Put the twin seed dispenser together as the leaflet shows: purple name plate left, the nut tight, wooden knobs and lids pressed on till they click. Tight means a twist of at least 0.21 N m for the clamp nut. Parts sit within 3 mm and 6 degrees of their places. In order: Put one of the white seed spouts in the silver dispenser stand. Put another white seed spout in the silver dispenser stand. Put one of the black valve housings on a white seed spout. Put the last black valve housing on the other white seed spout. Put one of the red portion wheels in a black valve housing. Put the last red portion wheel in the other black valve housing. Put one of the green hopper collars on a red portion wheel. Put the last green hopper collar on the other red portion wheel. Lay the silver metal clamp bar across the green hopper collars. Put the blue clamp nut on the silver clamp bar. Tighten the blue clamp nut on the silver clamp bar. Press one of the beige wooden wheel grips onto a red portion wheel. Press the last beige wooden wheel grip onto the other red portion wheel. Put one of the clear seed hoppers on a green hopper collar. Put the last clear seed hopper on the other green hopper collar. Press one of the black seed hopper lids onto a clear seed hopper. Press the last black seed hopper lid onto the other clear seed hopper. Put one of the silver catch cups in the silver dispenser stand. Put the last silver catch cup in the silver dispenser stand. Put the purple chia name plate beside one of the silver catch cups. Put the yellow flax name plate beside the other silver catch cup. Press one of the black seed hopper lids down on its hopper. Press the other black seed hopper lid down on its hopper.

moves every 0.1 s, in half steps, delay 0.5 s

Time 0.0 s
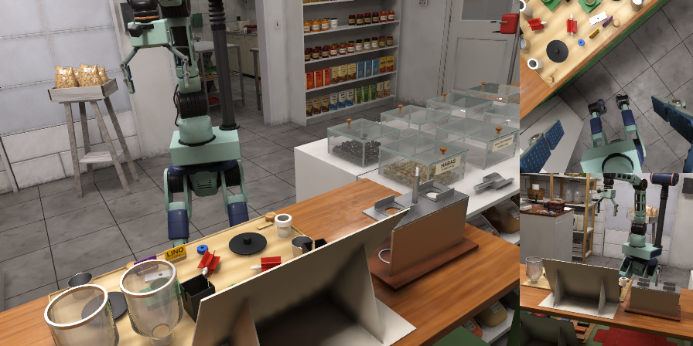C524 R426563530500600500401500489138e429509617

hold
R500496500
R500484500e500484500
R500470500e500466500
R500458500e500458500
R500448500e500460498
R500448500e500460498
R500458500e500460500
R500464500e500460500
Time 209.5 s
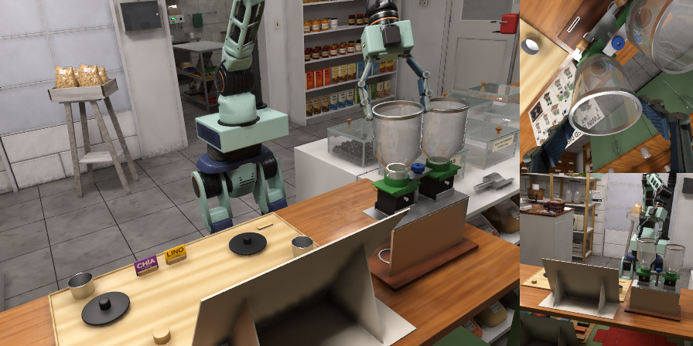C524 R569570459506588453600493499105e499495549

R500500500500500500500
R500500500
R500500500
R498510499
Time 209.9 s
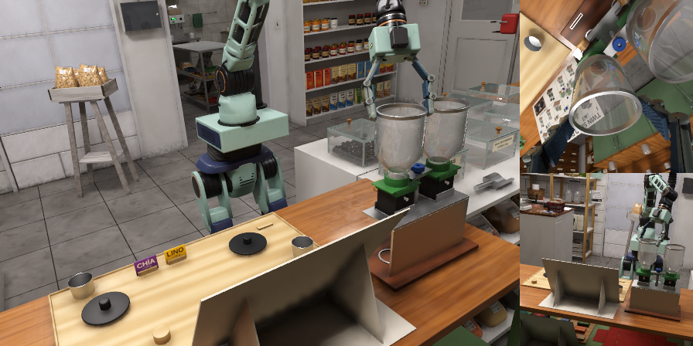C524 R572571461500586449600499498105e503496550

R498518499
R498514499
hold
hold
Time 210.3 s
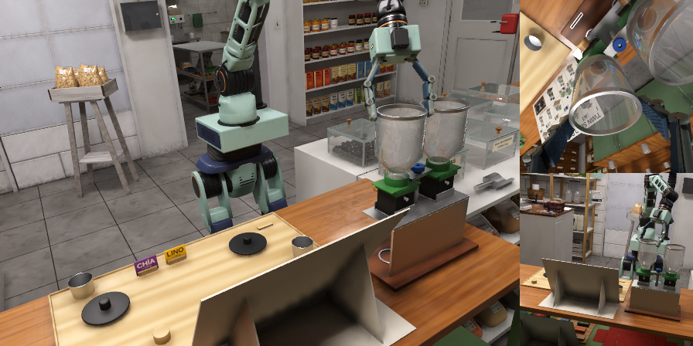C524 R572571461500586449600500498105e503496550

R498502499500500500519
hold
hold
hold
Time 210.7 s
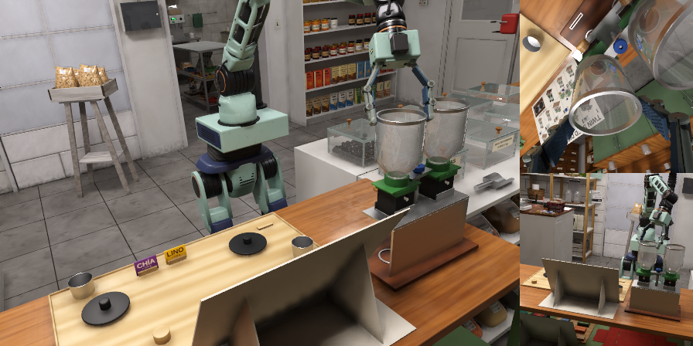C524 R572574461500586449600499499105e503497549

hold
hold
hold
hold
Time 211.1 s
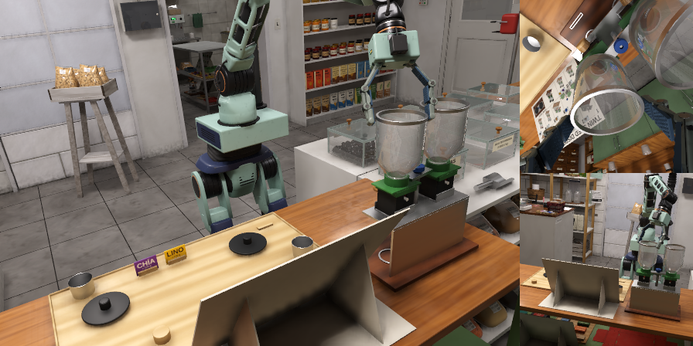C524 R571574460500586449600499498119e503497549

hold
R500464500
R496430499500502500460
R480420501503508500460
R463438496505516496460
R439470489507526493460
R414502486510536493460
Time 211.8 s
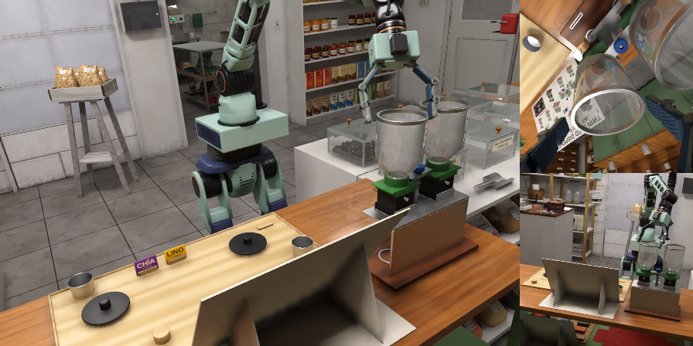C524 R571574461500586449600500498125e503496550

R401532484513542492460
R392550483514548490471
R385558482514550488500e464500482
R387556484514548488500
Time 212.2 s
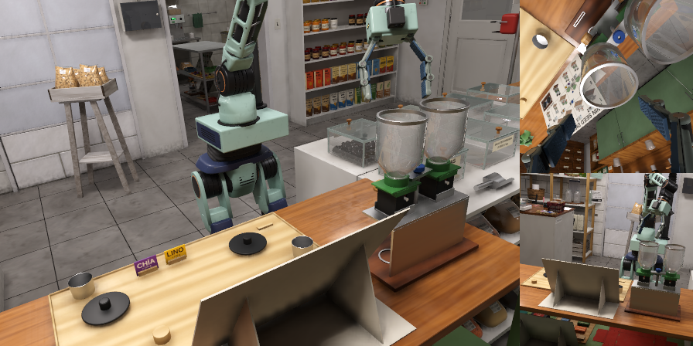C524 R567559460498587451600498493100e501495551

R387556484515548489500
R389556483514548490500
R385560482512550489500
R388558482511548488500
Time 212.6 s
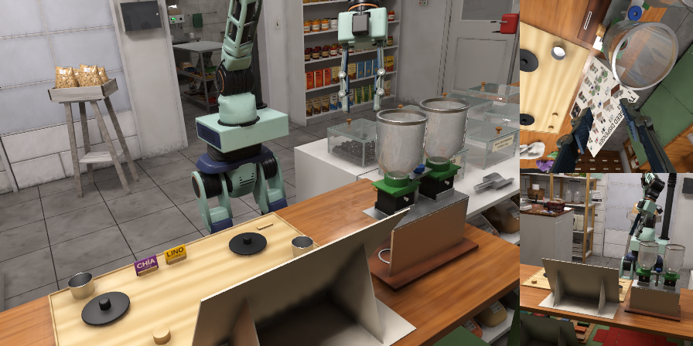C524 R546564457490591461592494461042e495494550

R389558483509548487500
R389558483508548486500
R388558482505546486500
R389558483505546486500
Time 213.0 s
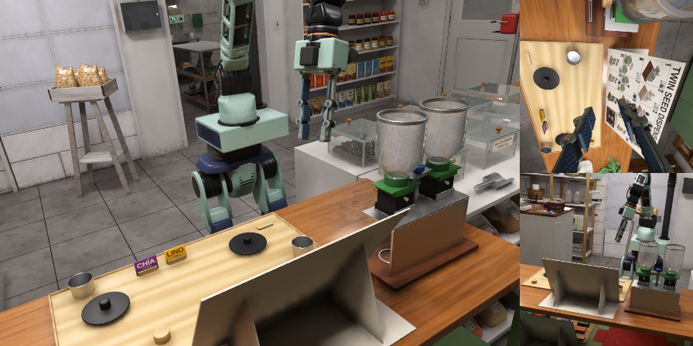C524 R521577453486596476570492430042e487495545

R387560484503548485500
R391560481500546486500
R392560483499546484500
R392560483497546483500
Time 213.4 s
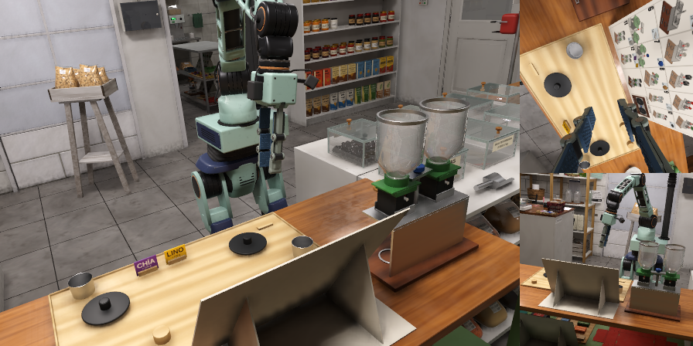C524 R496590449490599488539493408042e479498539

R386562481494546484500
R391560481493544485500
R389562483493546485500
R391562484492546484500
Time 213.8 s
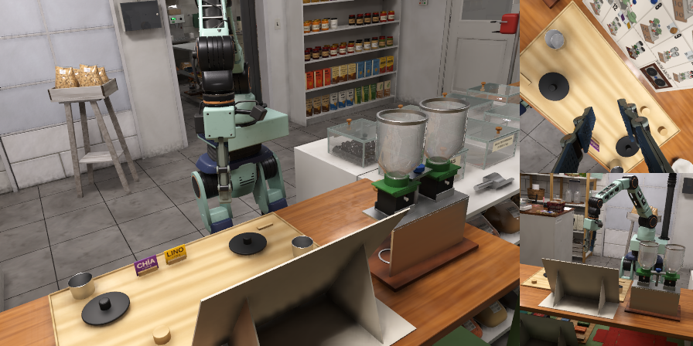C524 R471603445498600493503493400042e469503532

R391562481492546484500
R391560481492546484500
R392562483492546484500
R393562481492546487500
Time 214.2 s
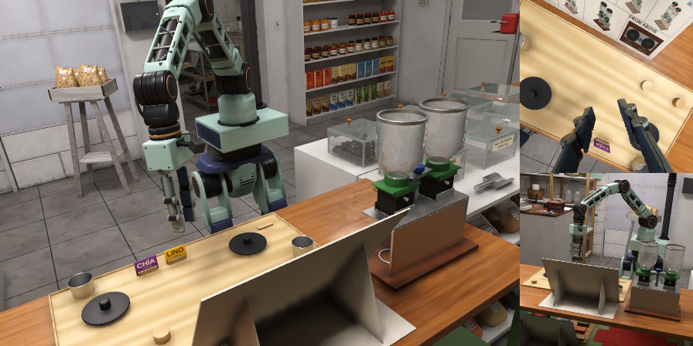C524 R447617440507599490467493406042e455511527

R405558482494540488500
R424552486493532490500
R451552493493522495500
R479548495497510498500
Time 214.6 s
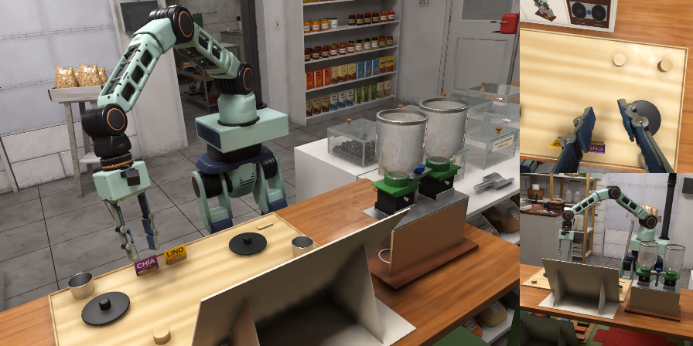C524 R423631436514597481435495424042e440523523

R498530496
R500510500499500502500
hold
hold
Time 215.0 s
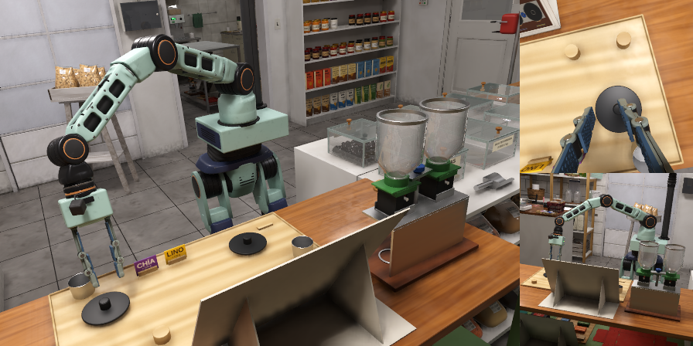C524 R402644433517594472415500447042e428539522

hold
hold
R503500500
hold
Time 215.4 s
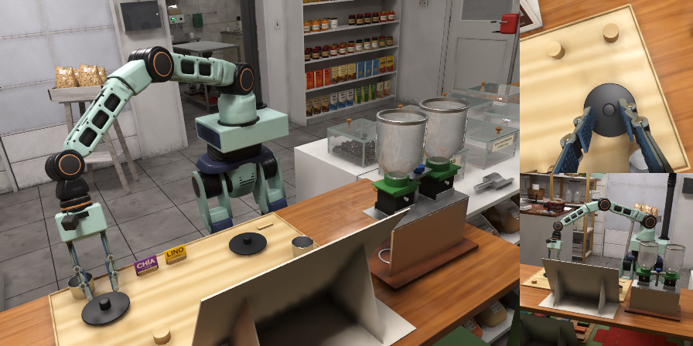C524 R399651432517594470413500451042e425544521

hold
hold
R497518498
R495534497
R497540498
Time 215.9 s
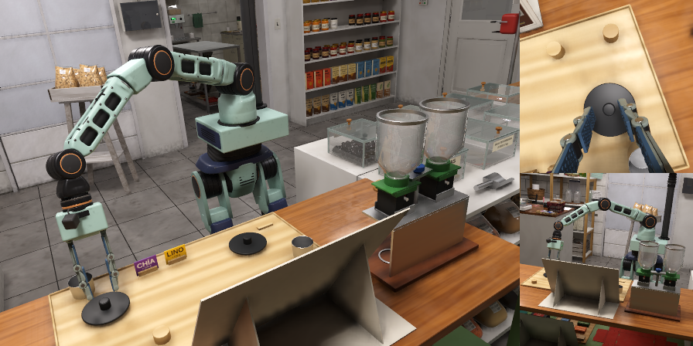C524 R399651432517594470413500451042e426543521

R500530497
R500518500
hold
hold
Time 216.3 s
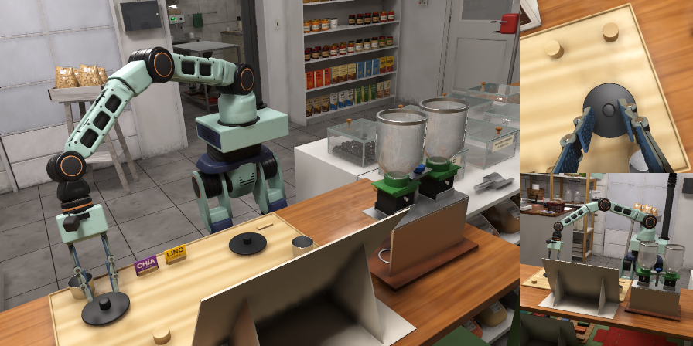C524 R399653432517594470413500451042e425545521

R500500500500500500460
R500500500500500500460
R500500500500500500460
hold
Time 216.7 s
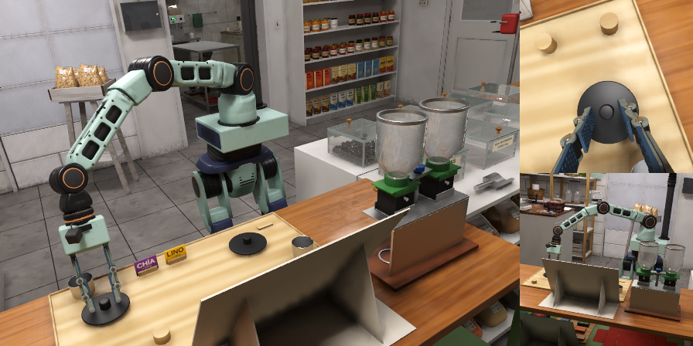C524 R399659432517594470413500451042e425550520

hold
hold
hold
hold
R500464500
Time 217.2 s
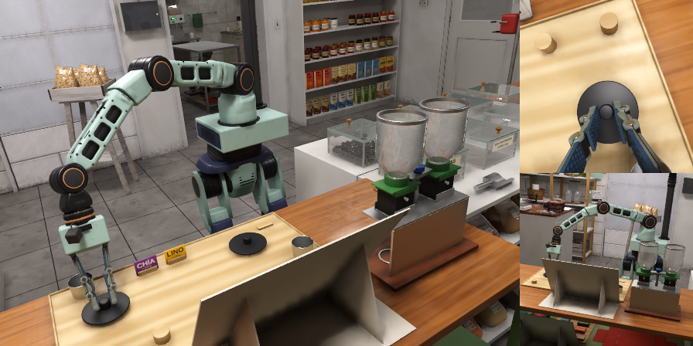C524 R399659432517594470413500451023e425550520

R502426501
R506396502
R513382502
R527376504
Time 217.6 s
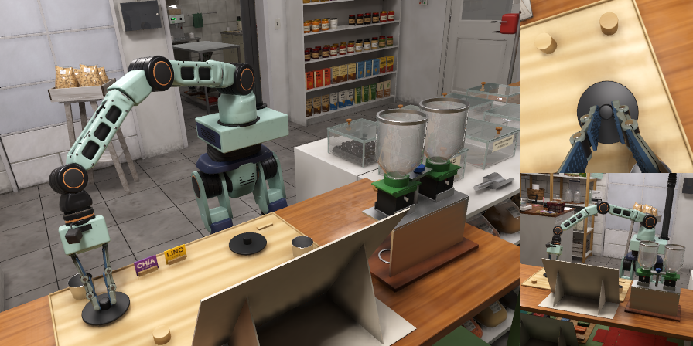C524 R399659432517594470413500451022e425550520

R541382507
R559390510
R574400513502500501500
R588412514
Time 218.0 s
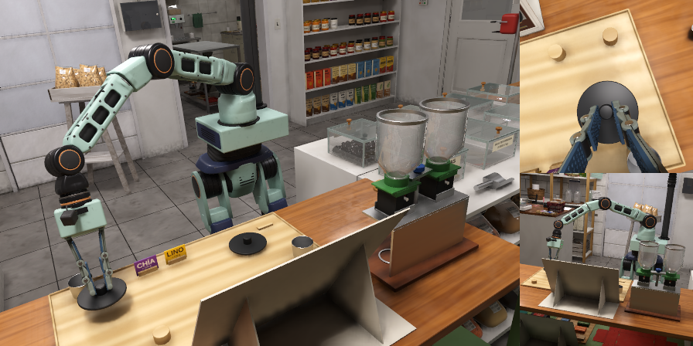C524 R399645432516594469413499452022e426540522

R598420513
R606432516
R611438517
R611440517500500500500
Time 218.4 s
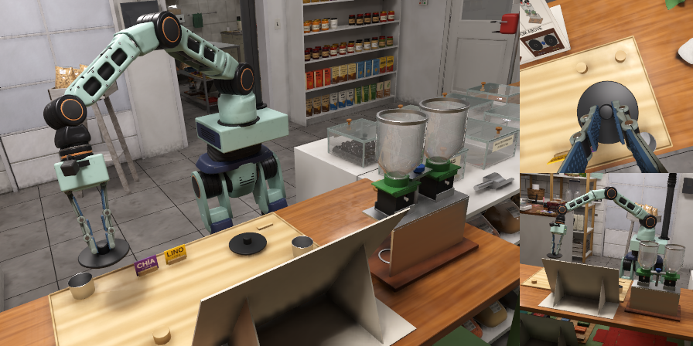C524 R408619433516594469413499451022e434522528

R611440517
R611442517
R609446519
R612448518500500500500
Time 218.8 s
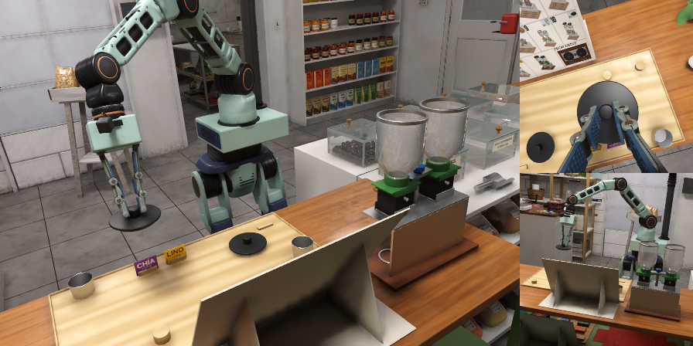C524 R429601437515594469413498452022e447506536

R615448520
R616452523
R616454523
R616458523
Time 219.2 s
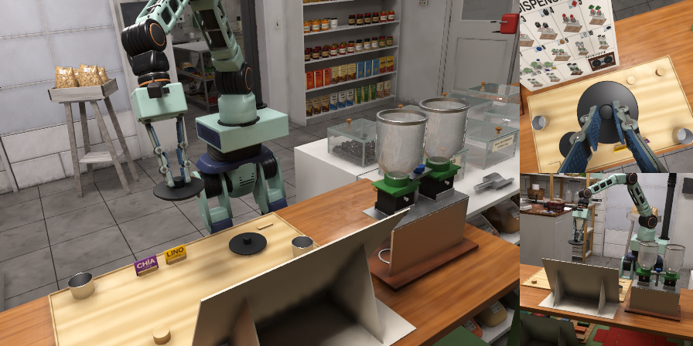C524 R454588441514594469412498452022e460495544

R618460524500498500500
R616464526
R618466527500500500500
R621468529500500500500
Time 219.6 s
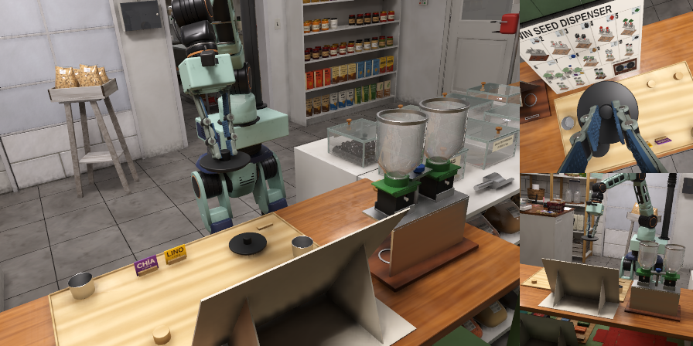C524 R479577445514594469412497452022e470489553

R623470531
R617476531500500500500
R622478532
R622482532
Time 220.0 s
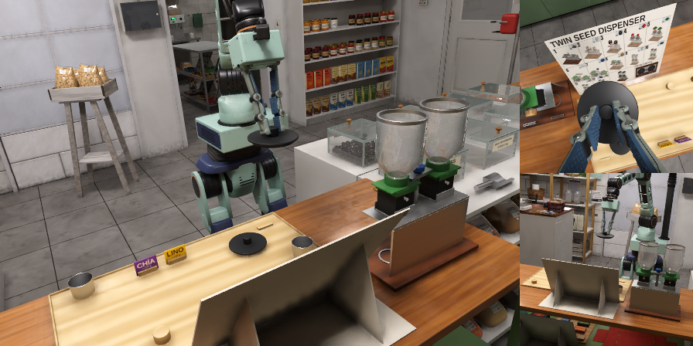C524 R505568451514594469413497451022e478487558

R619484533499500502500
R621484534
R624484536
R621486534
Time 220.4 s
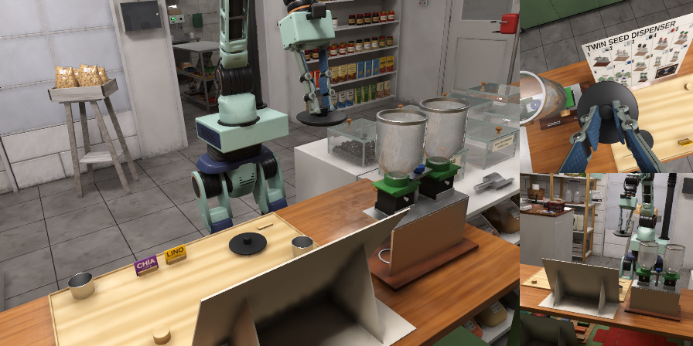C524 R531562458513594469413496452022e485487559

R621486534
R621486534500498500500
R612488532
R594494527498500499500
